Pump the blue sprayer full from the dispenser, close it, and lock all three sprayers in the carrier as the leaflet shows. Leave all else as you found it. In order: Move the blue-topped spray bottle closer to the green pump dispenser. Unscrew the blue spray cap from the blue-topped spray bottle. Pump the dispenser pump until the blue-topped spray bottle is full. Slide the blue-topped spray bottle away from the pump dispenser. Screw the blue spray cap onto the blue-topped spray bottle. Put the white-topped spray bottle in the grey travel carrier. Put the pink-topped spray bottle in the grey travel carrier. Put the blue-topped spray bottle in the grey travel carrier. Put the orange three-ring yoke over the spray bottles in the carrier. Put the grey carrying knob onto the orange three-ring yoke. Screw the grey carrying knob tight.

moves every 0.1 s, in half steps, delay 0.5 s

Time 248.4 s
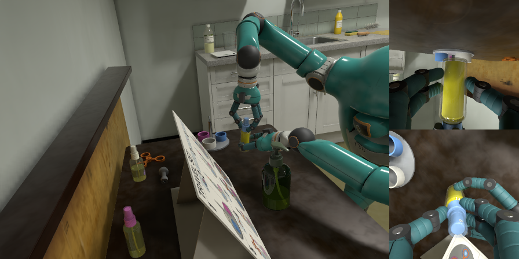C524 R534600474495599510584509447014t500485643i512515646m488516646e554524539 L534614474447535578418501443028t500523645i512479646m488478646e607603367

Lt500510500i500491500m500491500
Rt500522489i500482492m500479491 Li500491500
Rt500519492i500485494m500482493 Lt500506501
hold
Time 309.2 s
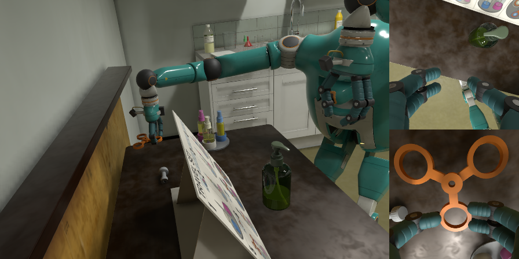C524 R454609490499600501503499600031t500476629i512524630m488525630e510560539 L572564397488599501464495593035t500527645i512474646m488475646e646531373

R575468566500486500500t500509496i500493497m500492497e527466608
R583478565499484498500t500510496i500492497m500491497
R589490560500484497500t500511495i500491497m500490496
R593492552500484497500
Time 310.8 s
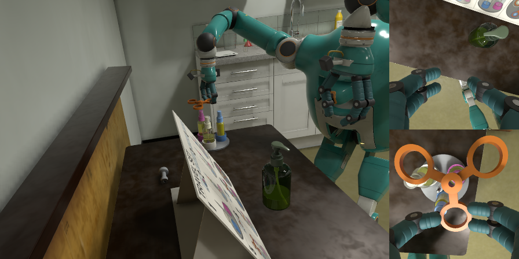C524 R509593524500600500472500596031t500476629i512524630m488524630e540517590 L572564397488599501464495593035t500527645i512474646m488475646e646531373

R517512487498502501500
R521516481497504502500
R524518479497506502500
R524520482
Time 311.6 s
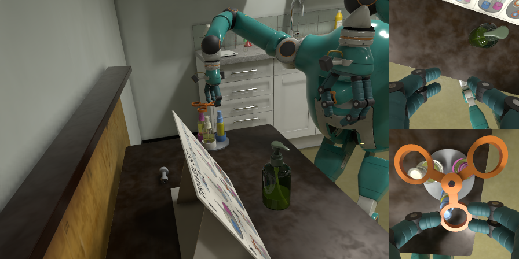C524 R513596521498600499475501597031t500476629i512524630m488524630e538519590 L572564397488599501464495593035t500527645i512474646m488475646e646531373

R498524501
R498522501
R500518500
R500516500
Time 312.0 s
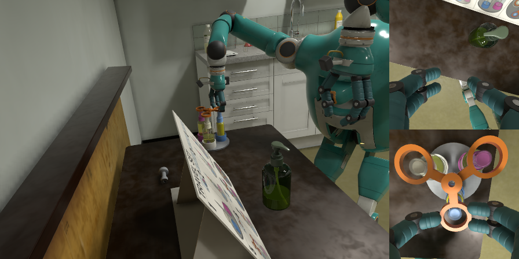C524 R516602519498600498477501597031t500476629i512524630m488524630e536522589 L572564397488599501464495593035t500527645i512474646m488475646e646531373

R500516500
R500516500
R500514500
R500508500
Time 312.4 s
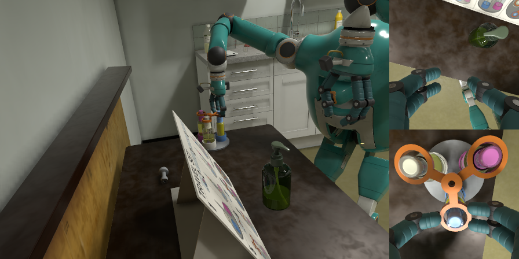C524 R516606519498600498477501597031t500476629i512524630m488524630e534524589 L572564397488599501464495593035t500527645i512474646m488475646e646531373

R500504500
hold
hold
hold
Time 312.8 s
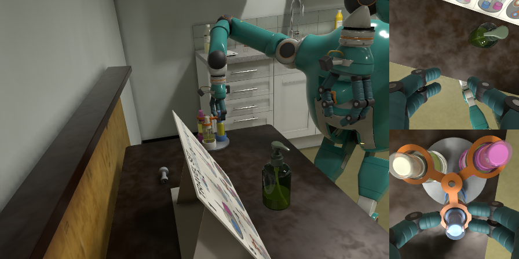C524 R516610519498600498477501597031t500476629i512524630m488524630e533525588 L572564397488599501464495593035t500527645i512474646m488475646e646531373

Rt500504499i500497499m500496499
Rt500501500i500499500m500499500
Rt500498500i500502500m500501500
Rt500497500i500503500m500503500
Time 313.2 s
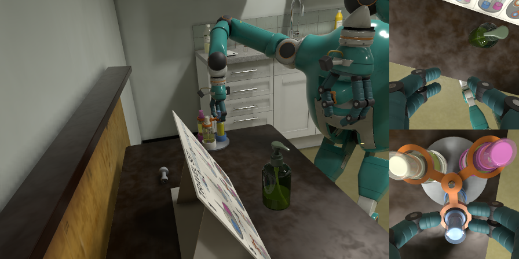C524 R516610519498600498477501597031t500476629i512524630m488524630e533526588 L572564397488599501464495593035t500527645i512474646m488475646e646531373

Rt500496500i500504500m500504500
Rt500495501i500505500m500505500
Rt500496500m500503500
hold
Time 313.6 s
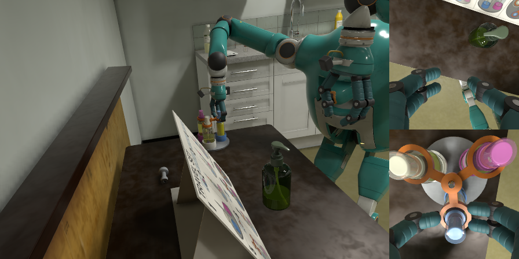C524 R516610519498600498477501597033t500475630i512524631m488525631e533526588 L572564397488599501464495593035t500527645i512474646m488475646e646531373

hold
hold
hold
hold
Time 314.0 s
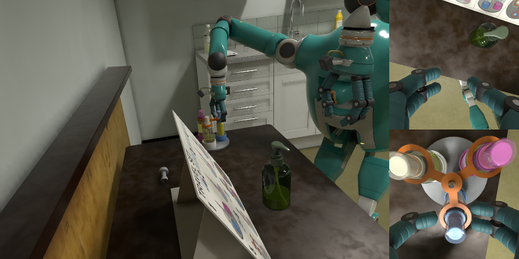C524 R516610519498600498477501597043t500470630i512529631m488530631e533526588 L572564397488599501464495593035t500527645i512474646m488475646e646531373

R500496500
R500486500
R500468500
R500448500
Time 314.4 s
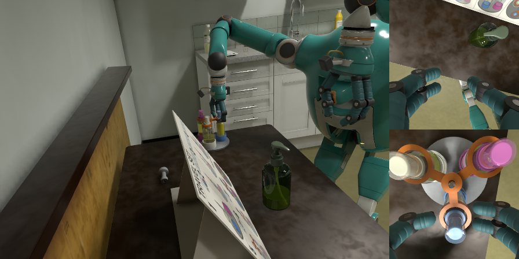C524 R516610519498600498477501597044t500469630i512530631m488530631e533526588 L572564397488599501464495593035t500527645i512474646m488475646e646531373

R500436500
R502432499
R502442499
R500458500
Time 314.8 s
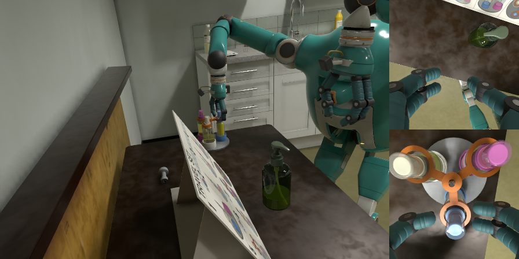C524 R516607519498600498477502597044t500469630i512530631m488530631e534524589 L572564397488599501464495593035t500527645i512474646m488475646e646531373

R500476500
R500490500
hold
hold
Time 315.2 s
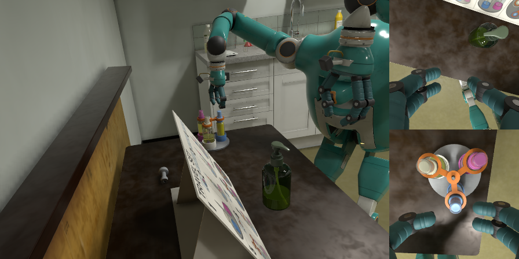C524 R516593518498600498477501597044t500469630i512530631m488530631e539518590 L572564397488599501464495593035t500527645i512474646m488475646e646531373

hold
Rt500495505i500505505m500505505
Rt500482514i500519514m500519514
Rt500467516i500534516m500534516
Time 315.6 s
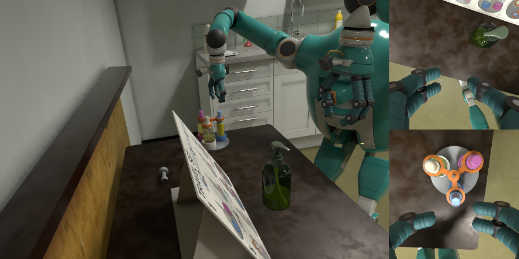C524 R516590519498600498477501597044t500469630i512530631m488530631e539517590 L572564397488599501464495593035t500527645i512474646m488475646e646531373

Rt500462510i500537510m500537510
Rt500473503m500526503
Rt500486499i500512500m500513500
Ri500504500
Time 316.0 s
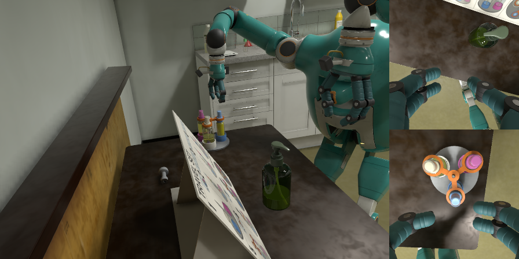C524 R516590519498600498477501597056t500463635i512536636m488536636e539517590 L572564397488599501464495593035t500527645i512474646m488475646e646531373

hold
R499500498t500502500i500499500m500498500
R494498495499504498500t500506502i500495501m500495501
R486496491496510498500t500504500i500497500m500497500
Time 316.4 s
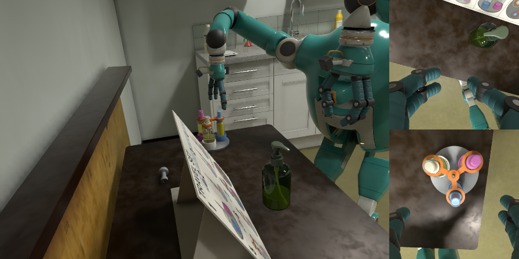C524 R516590519498600498477501597126t500426646i512573646m488573646e539517590 L572564397488599501464495593035t500527645i512474646m488475646e646531373

R473496485496518498500t500503500i500496500m500496500
R463494478493526498500t500503501i500498501m500498501
R451494469492532496500t500501499i500498499m500498499
R446494466491536494500t500503499i500497499m500497499
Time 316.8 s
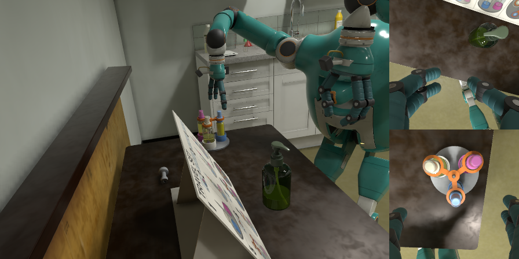C524 R515590518498600498478502598126t500427646i512572647m488572647e539518590 L572564397488599501464495593035t500527645i512474646m488475646e646531373

R445498464491538494500
R446500463489538496500t500503500i500496500m500496500e461558472
R447504460491538494500t500503500i500495500m500495500e463550465
R448506462491538494500t500507500i500495500m500495500e466548463
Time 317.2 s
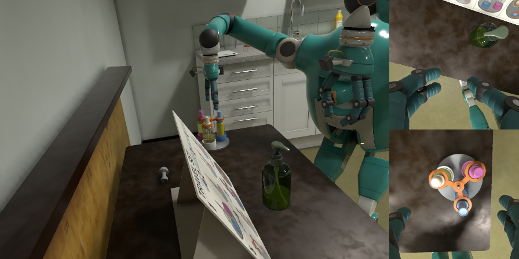C524 R508589513500600494496506600120t500431647i512569648m488569648e532526588 L572564397488599501464495593035t500527645i512474646m488475646e646531373

R448512459490538493500t500503500i500495500m500495500e470544460
R450516461491538492500t500506500i500495500m500495500e475538464
R451518459491538492500t500507500i500495500m500495500e474540457
R451520459491536492500t500509500i500495500m500495500e478536459
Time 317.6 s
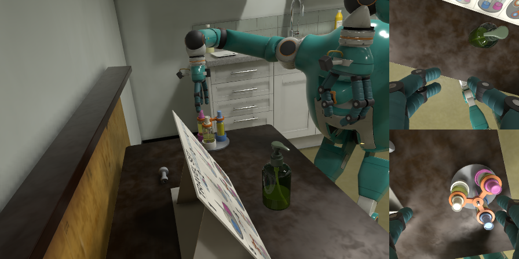C524 R496589505502599487525513596113t500434646i512564647m488564647e523540581 L572564397488599501464495593035t500527645i512474646m488475646e646531373

R453524458490536490500i500495500m500495500
R453528458491538489500i500495500m500495500
R453532455491538489500t500505500i500495500m500495500
R455536454491536489500t500503500i500495500m500495500
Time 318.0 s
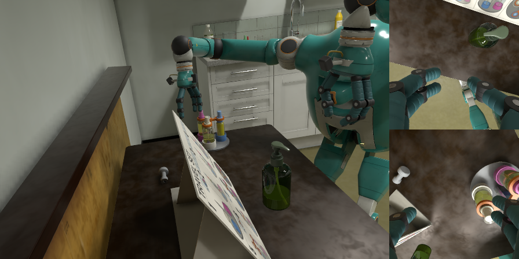C524 R485592495503598480551516584099t500441646i512558647m488558647e517549573 L572564397488599501464495593035t500527645i512474646m488475646e646531373

R458540454491536489500t500506500i500495500m500495500
R458542454493536488500i500495500m500495500
R458544454492536486500t500506500i500495500m500495500
R460548455492536486500i500495500m500495500
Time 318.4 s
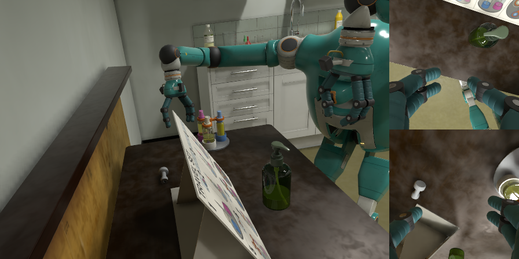C524 R475597486505596473574515566087t500448646i512552647m488552647e513556563 L572564397488599501464495593035t500527645i512474646m488475646e646531373

R466546458493532488500t500506500i500495500m500495500
R470540465494526489500t500507500i500495500m500495500
R478530474497520492500t500504500i500495500m500495500
R488518484498512497500t500504500i500495500m500495500
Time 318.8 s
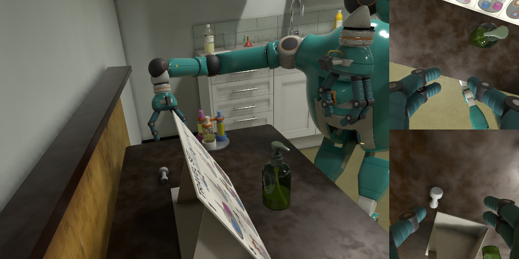C524 R466606475507594466590509543076t500454646i512547647m488547647e511563551 L572564397488599501464495593035t500527645i512474646m488475646e646531373

R494508492499506498500t500501500i500499500m500499500
Rt500506499i500496500m500496500
Rt500501500i500497500m500497500
Rt500506499i500495500m500495500
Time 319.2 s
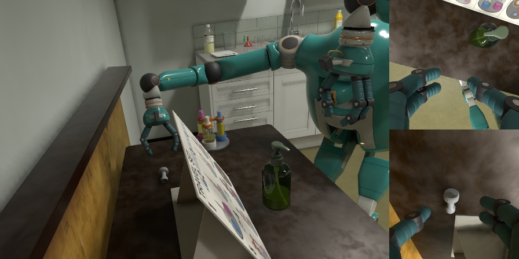C524 R460615467508592461597502524064t500460646i512541646m488541647e511567540 L572564397488599501464495593035t500527645i512474646m488475646e646531373

Rt500502500
R500504500t500503500i500498500m500498500
R502508499500502500500t500506499i500495499m500495499
R504514495500504500500t500500501i500499500m500499500
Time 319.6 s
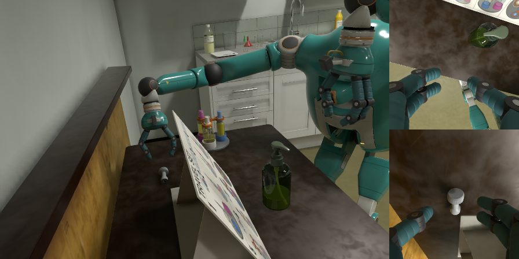C524 R459616466508591460598501521056t500464645i512538647m488537647e511567539 L572564397488599501464495593035t500527645i512474646m488475646e646531373

R504518495500506500500t500504500i500496500m500496500
R504524492500506500500t500500501
R504528489500506500500t500503500i500498500m500498500
R503536485t500508498i500495499m500495499
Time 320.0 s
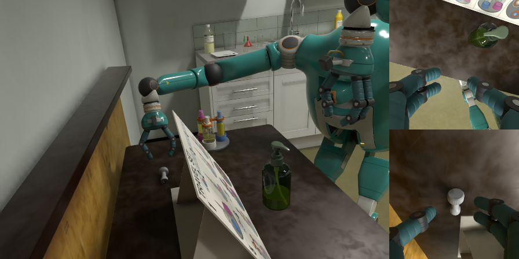C524 R459616466508591460598501521050t500467645i512534646m488534646e511568539 L572564397488599501464495593035t500527645i512474646m488475646e646531373

R502538483t500502500i500499500m500499500
R502532486t500498500i500499500m500499500
R501522492
R501512494
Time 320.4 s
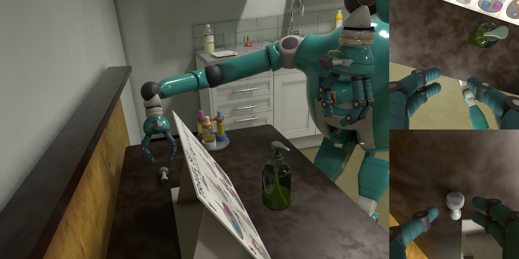C524 R460621464506591460599501516044t500470646i512531646m488531646e511570539 L572564397488599501464495593035t500527645i512474646m488475646e646531373

hold
hold
Rt500504500i500497500m500497500
Rt500511500i500489500m500489500
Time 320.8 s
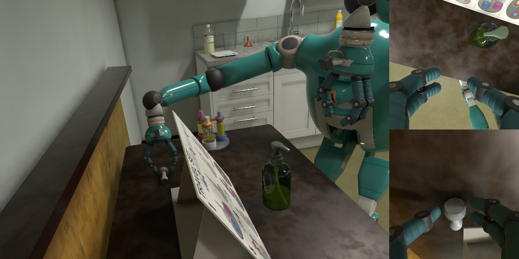C524 R460628461506591460599501516041t500471645i512529646m488529646e512573536 L572564397488599501464495593035t500527645i512474646m488475646e646531373

Rt500511500
Rt500510500i500489500m500489500
Rt500502499i500499499m500499499
Rt500507497i500497498m500495498
